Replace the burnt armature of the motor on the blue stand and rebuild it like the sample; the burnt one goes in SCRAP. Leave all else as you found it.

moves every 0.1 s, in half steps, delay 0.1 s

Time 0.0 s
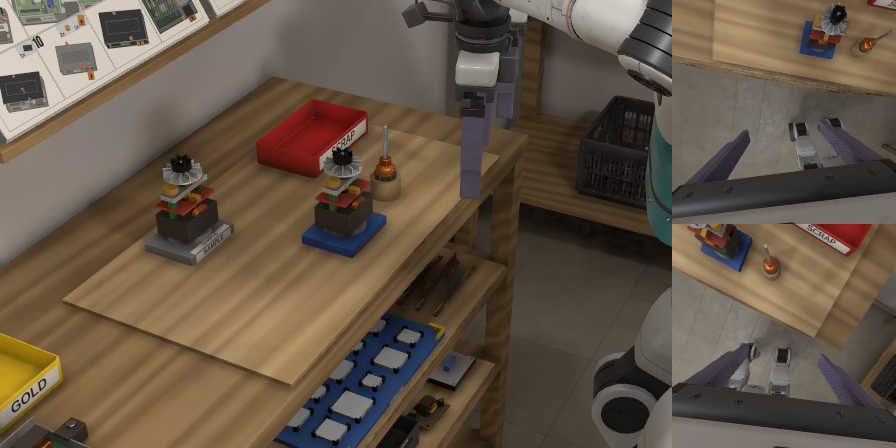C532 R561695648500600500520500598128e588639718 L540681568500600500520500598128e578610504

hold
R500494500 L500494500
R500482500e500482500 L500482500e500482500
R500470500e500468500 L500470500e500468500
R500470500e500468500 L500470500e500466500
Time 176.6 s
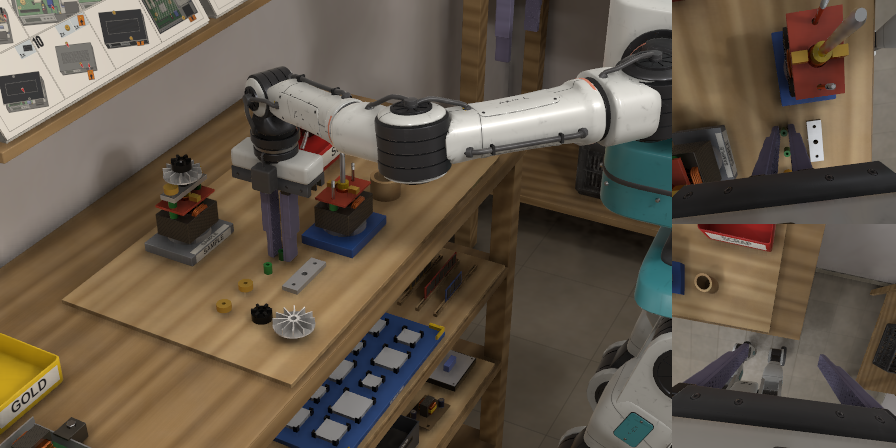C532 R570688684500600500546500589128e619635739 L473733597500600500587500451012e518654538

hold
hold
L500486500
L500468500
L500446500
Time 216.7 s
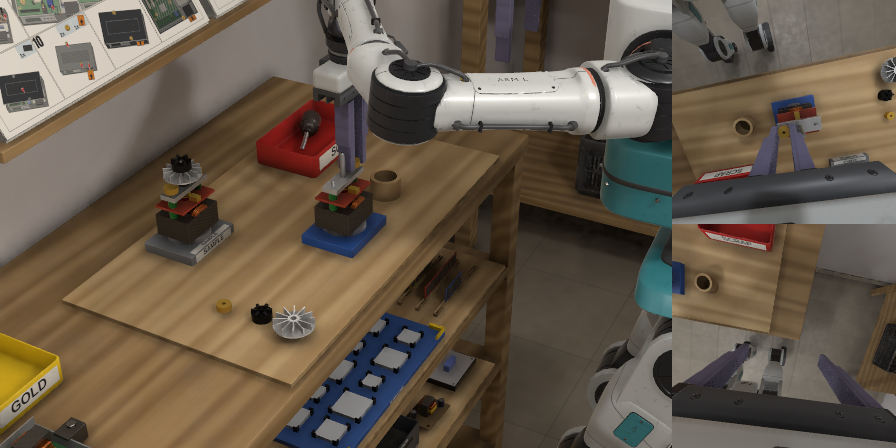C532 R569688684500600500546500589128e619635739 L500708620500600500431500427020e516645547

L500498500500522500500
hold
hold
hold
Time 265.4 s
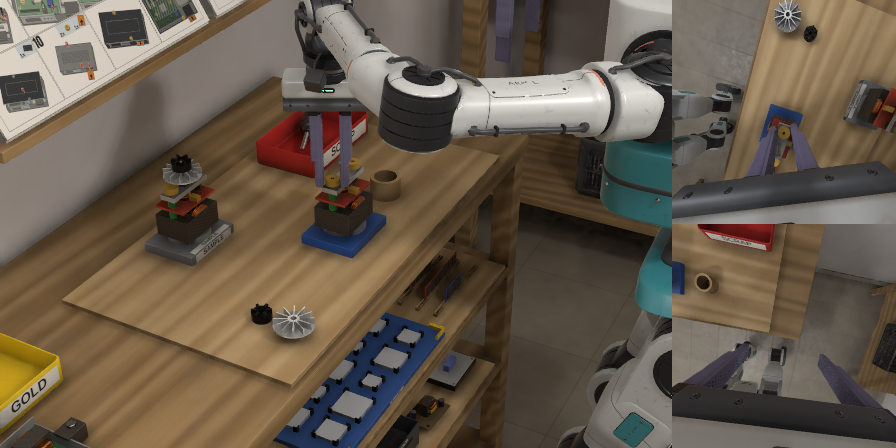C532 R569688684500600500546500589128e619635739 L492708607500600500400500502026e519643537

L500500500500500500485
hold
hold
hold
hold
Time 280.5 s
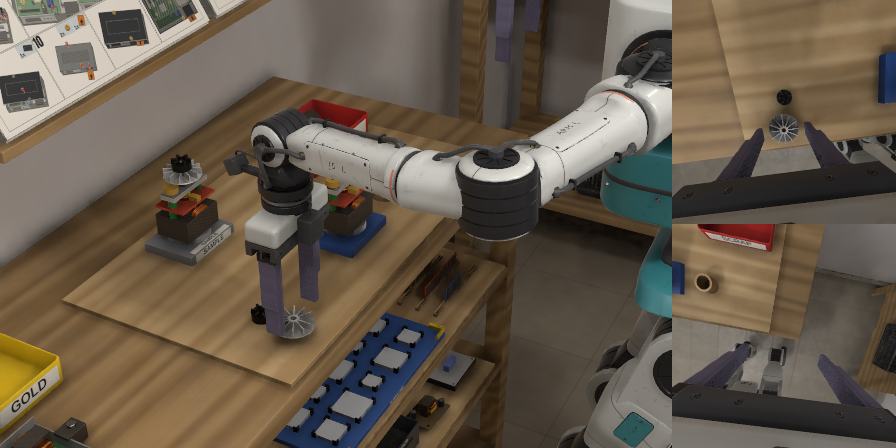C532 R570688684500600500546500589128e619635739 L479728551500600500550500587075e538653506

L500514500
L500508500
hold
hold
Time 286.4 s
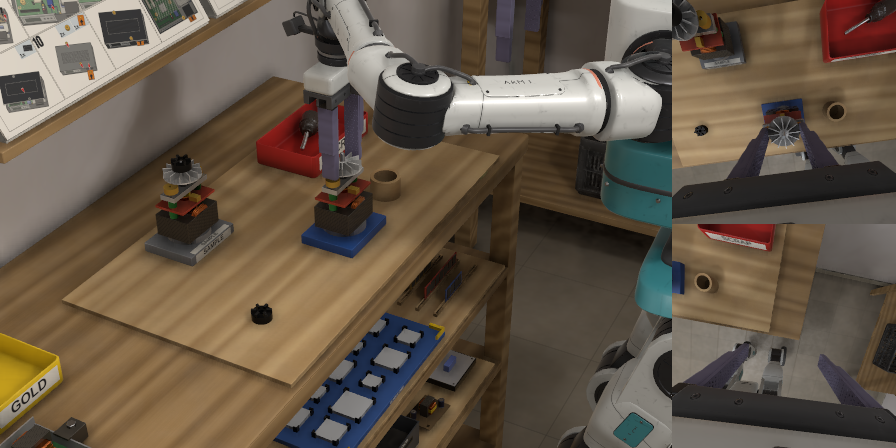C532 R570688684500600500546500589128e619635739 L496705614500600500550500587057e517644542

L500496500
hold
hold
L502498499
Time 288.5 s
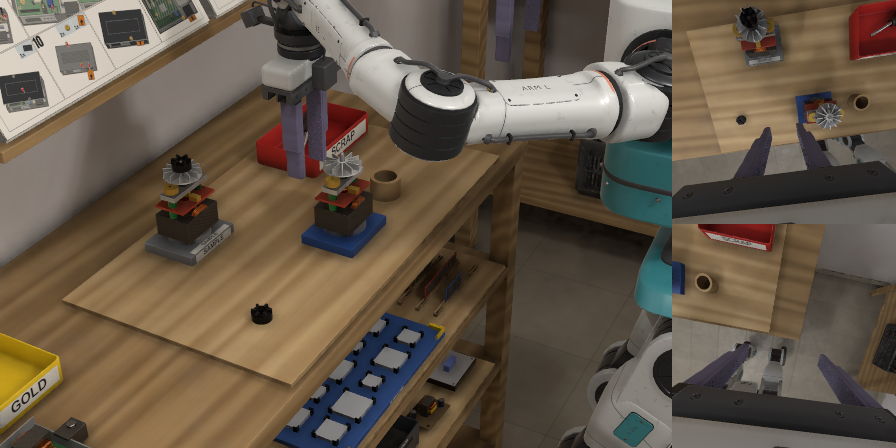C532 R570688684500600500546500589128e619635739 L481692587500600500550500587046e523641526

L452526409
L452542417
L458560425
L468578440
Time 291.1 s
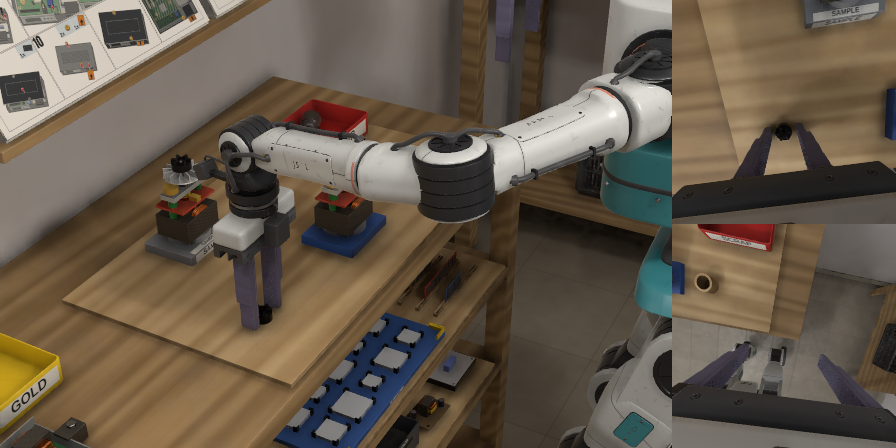C532 R570688684500600500546500589128e619635739 L467733561500600500549500587046e528654518

hold
hold
hold
hold
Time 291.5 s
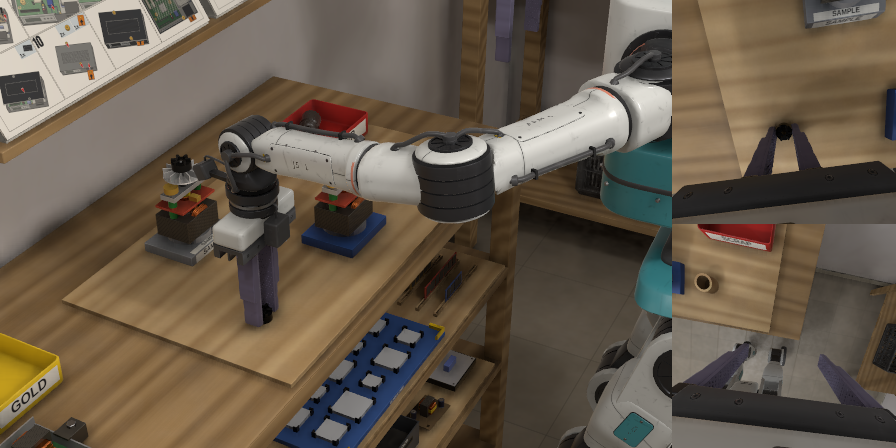C532 R569688684500600500546500589128e619635739 L467733561500600500549500587029e528654518

hold
L500486500
L500468500
L500446500
L501428502
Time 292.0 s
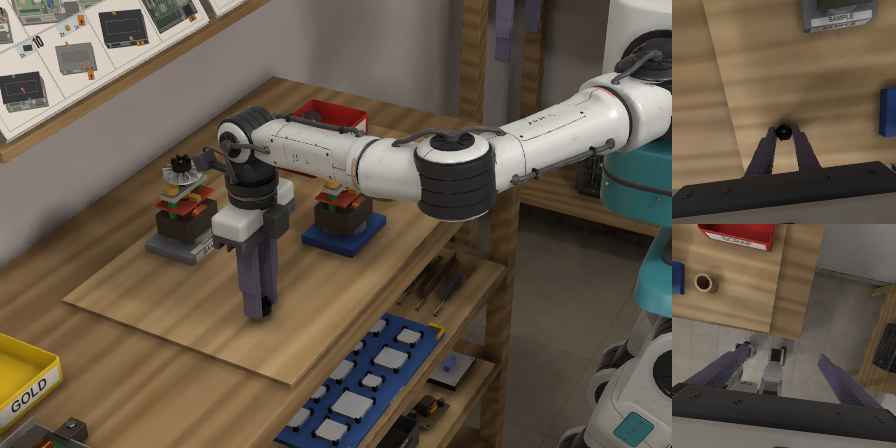C532 R569688684500600500546500589128e619635739 L467727561500600500549500587029e528653517

L504410509
L509402518e497468507
L518404531e495468511
L525410546e490472518
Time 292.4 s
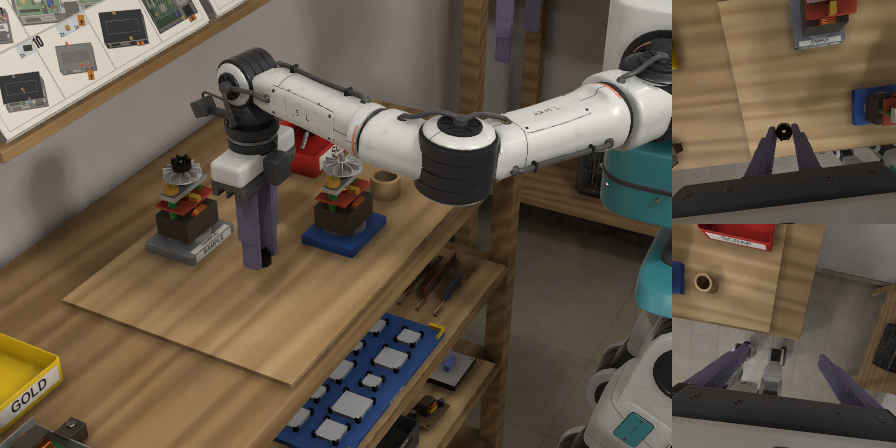C532 R569688684500600500546500589128e619635739 L469706565499600500549500587029e528647518

L533426562e488472525
L540442575
L546458585
L549474590
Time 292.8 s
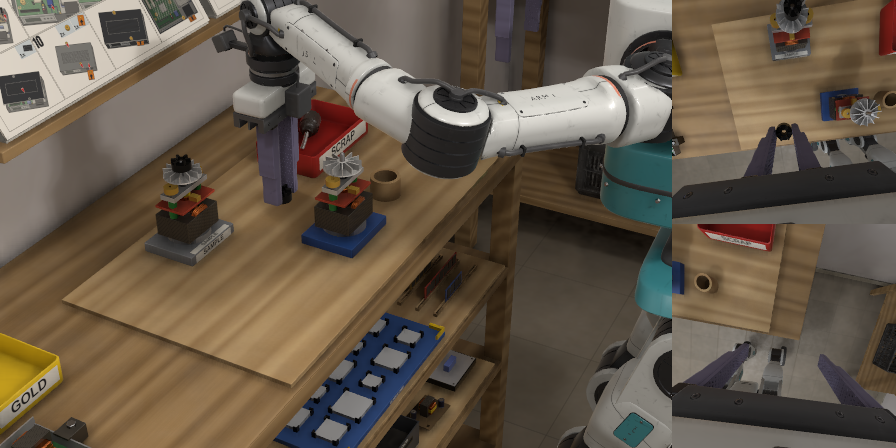C532 R570688684500600500546500589128e619635739 L478692581500600499549501587029e524641524

L549488592
L550498594e482486545
L552500593
L548500588
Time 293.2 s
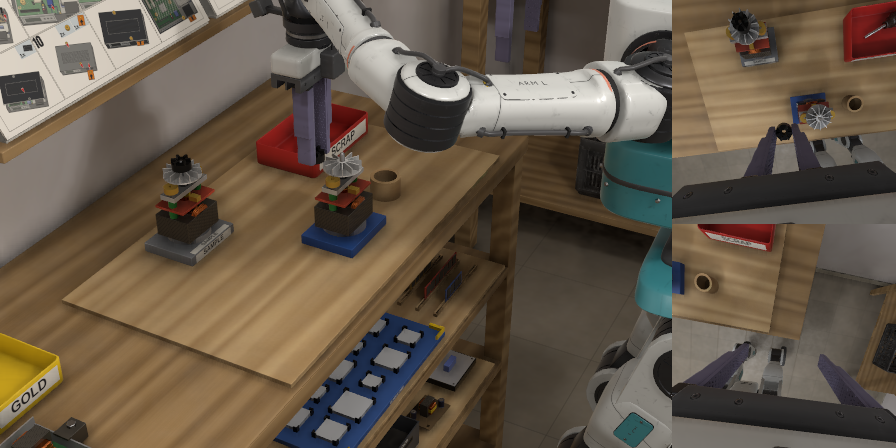C532 R569688684500600500546500589128e619635739 L489690601500600499549501587029e520639535

L538508573
L528518553
L516526528
L506526508
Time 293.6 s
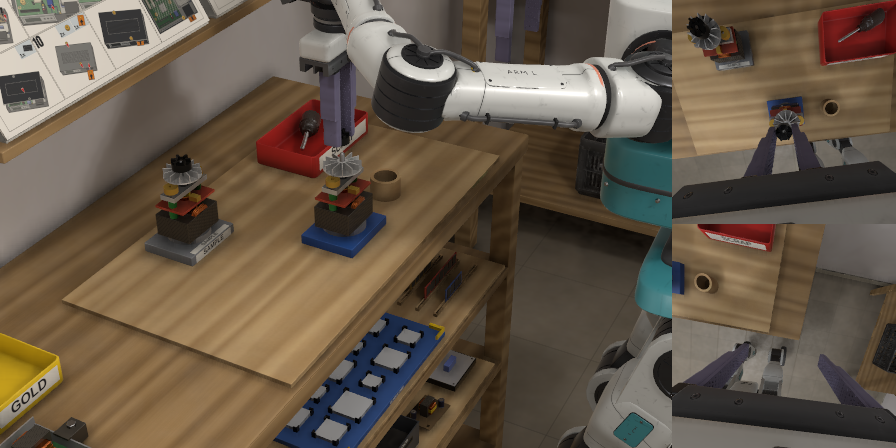C532 R569688684500600500546500589128e619635739 L496694614500600499549501587029e518639543

L500516500
hold
hold
hold
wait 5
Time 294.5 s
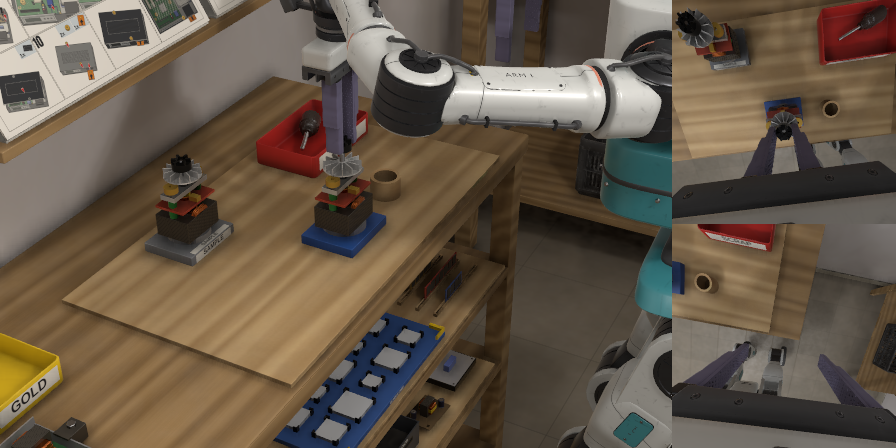C532 R570688684500600500546500589128e619635739 L496696614500600500549500587029e517640543

L500508500
L500516500
L502520499
L500518500
L500512500500502500500
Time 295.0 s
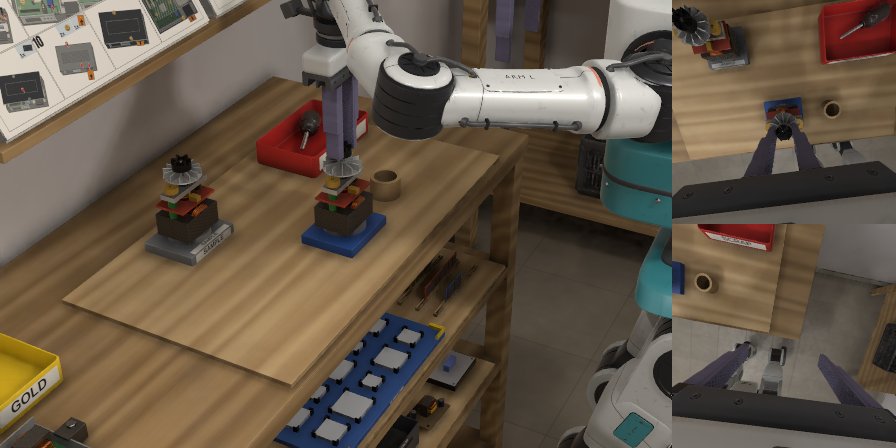C532 R570688684500600500546500589128e619635739 L496699614500600500549500587029e517642542

hold
hold
L500516500
L500524500e501502494
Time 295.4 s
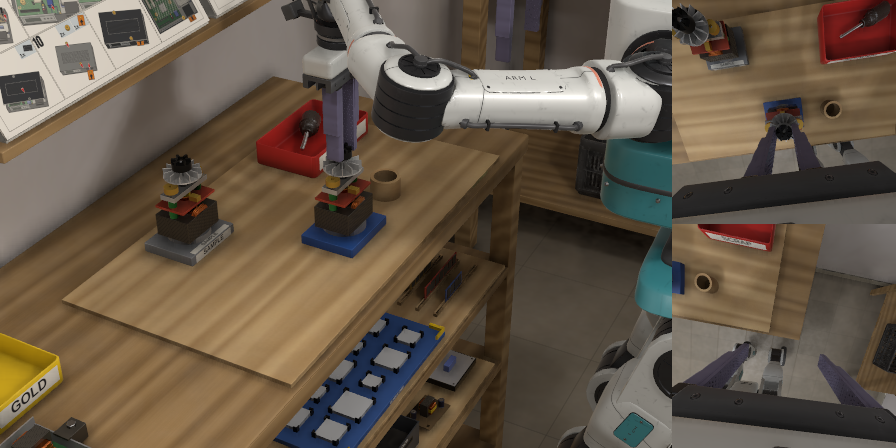C532 R570688684500600500546500589128e619635739 L496699614500600500550500587029e517642542

L499528498
L499530498
L499528498
L501524497
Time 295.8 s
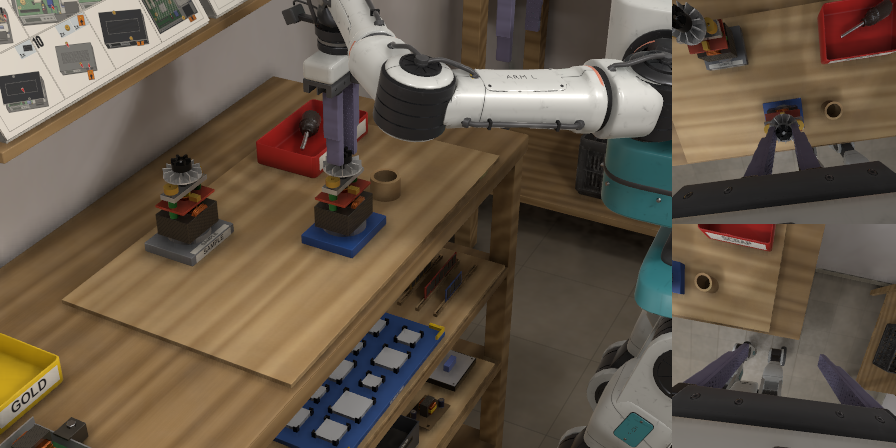C532 R570688684500600500546500589128e619635739 L496701614499600500550500587029e517642542

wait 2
L499518498
L499510498
L501504497
L501498497
hold
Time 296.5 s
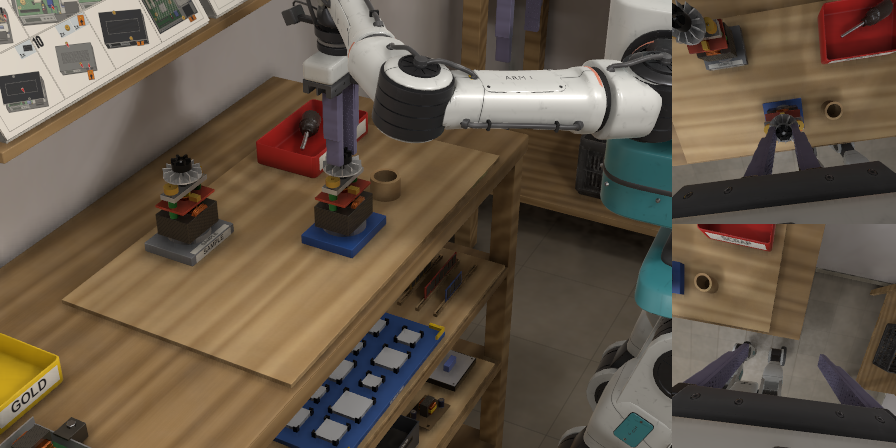C532 R570688684500600500546500589128e619635739 L496701614499600500550500587029e517642542

hold
hold
L500500500500500500517
hold
hold
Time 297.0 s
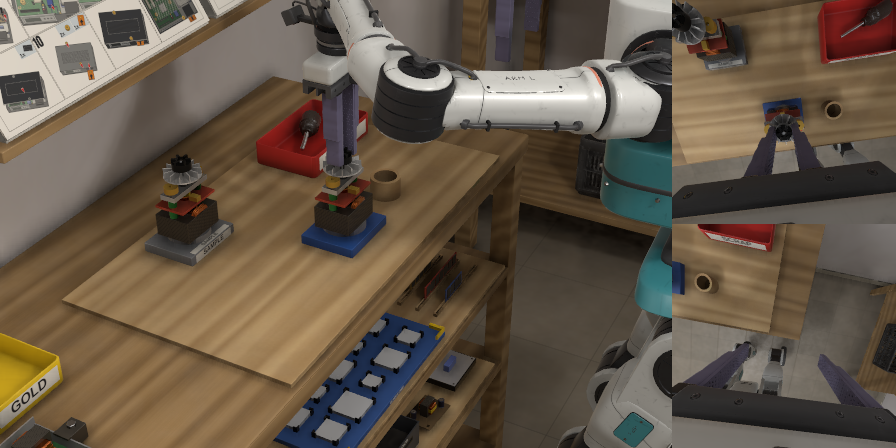C532 R569688684500600500546500589128e619635739 L496701614500600501550500587029e518642542

hold
hold
hold
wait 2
L500490500
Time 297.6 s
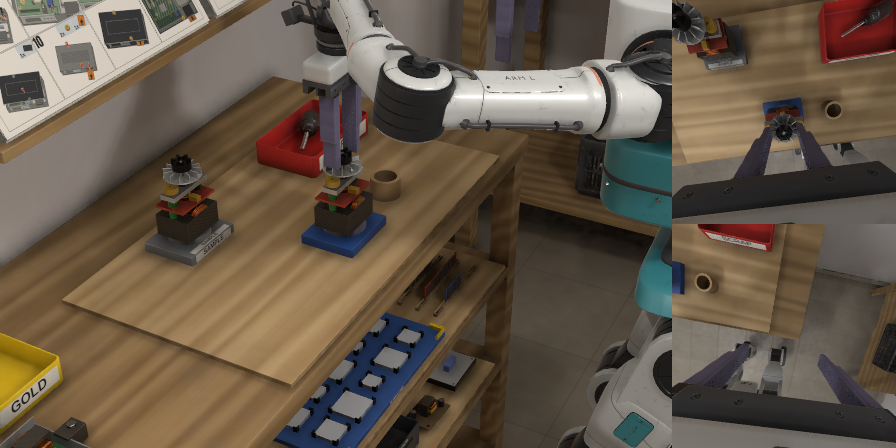C532 R570688684500600500546500589128e619635739 L496701614500600500550500587046e517642542

L500476500
L502456499
L503440498
L512430492
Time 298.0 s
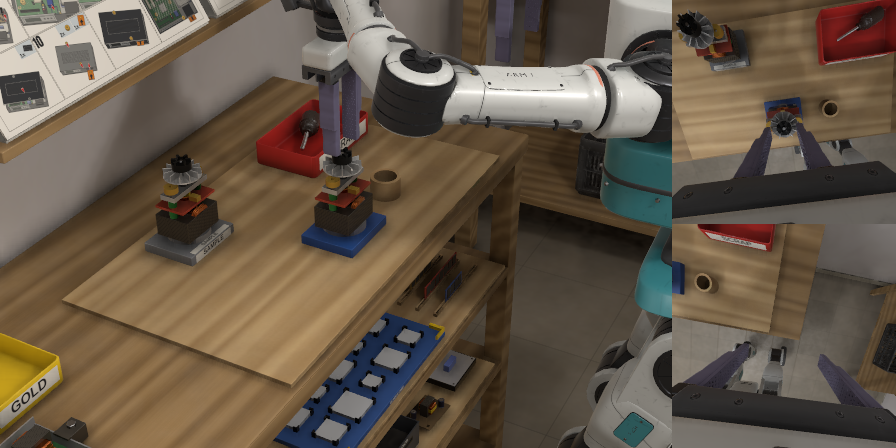C532 R569688684500600500546500589128e619635739 L496692613500600500550500587046e518638542

L521428488
L531436482e511466491
L535446480e513466484
L528462484e513470487
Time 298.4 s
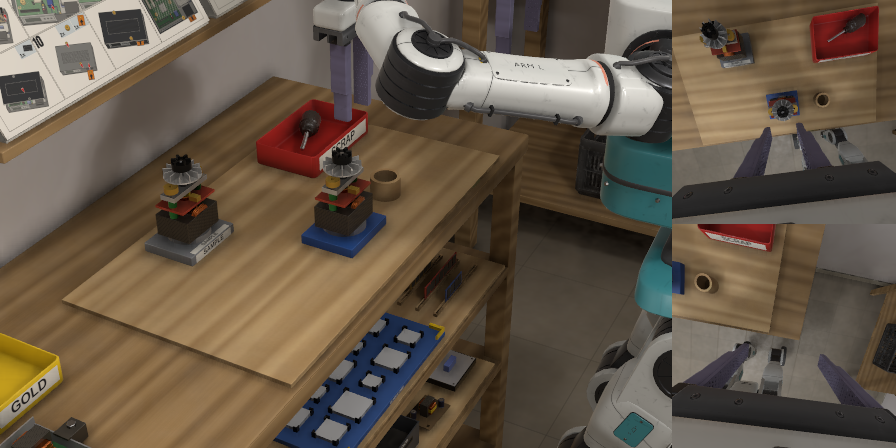C532 R570688684500600500546500589128e619635739 L502677610499600501550500587046e520632540

L517476489e509478492
L507490496e505488497
L502498499
hold
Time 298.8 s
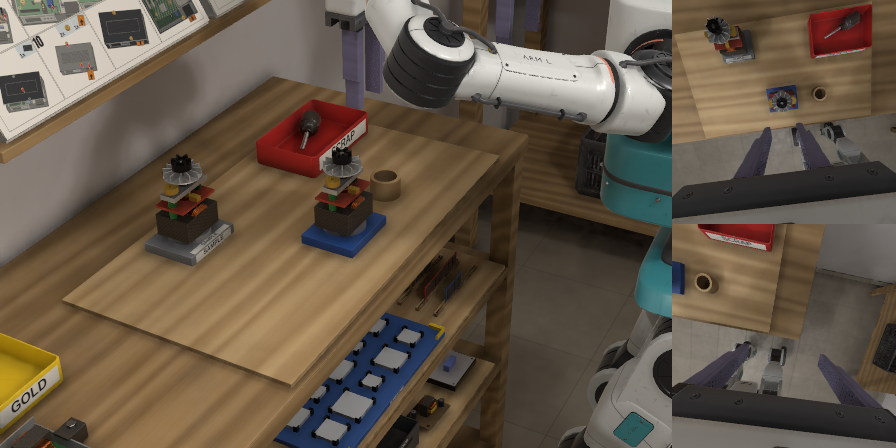C532 R570688684500600500546500589128e619635739 L505674609500600500550500587046e522629538

hold
hold
hold
hold
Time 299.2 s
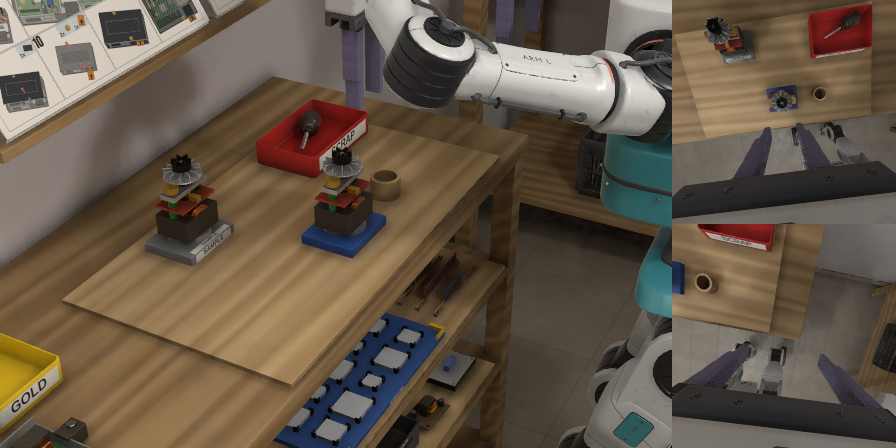C532 R570688684500600500546500589128e619635739 L505674609500600500550500587046e522629538

hold
hold
hold
hold
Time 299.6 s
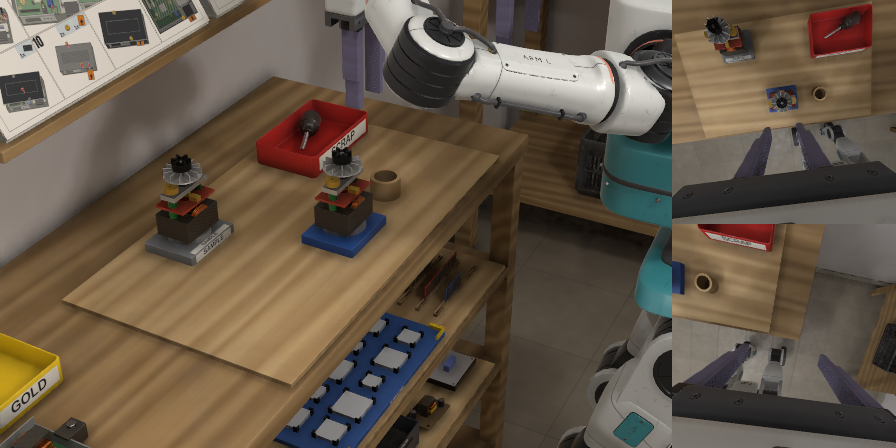C532 R570688684500600500546500589128e619635739 L505674609500600500550500587046e522629538

done
